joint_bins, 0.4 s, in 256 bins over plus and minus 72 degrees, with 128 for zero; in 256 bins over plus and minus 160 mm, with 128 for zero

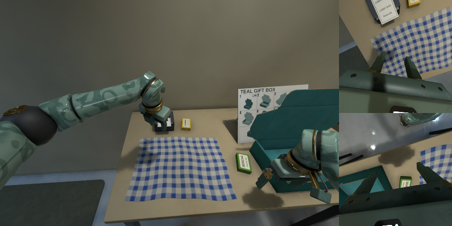R joints 12 47 1 125 161 164 133, 356 -370 116, 0 0 -100, 0 100 0, 110. L joints 90 18 -81 86 -141 105 0, 557 48 203, 23 -6 -97, -53 -84 -7, 52. Torso joints 334. Base. Head 0 38. Camera 154 0 584, 79 0 -61, 0 -100 0

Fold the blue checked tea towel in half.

128 128 128 128 128 128 128 255 131 124 127 108 127 127 167 120 128 128 128 128 128 128
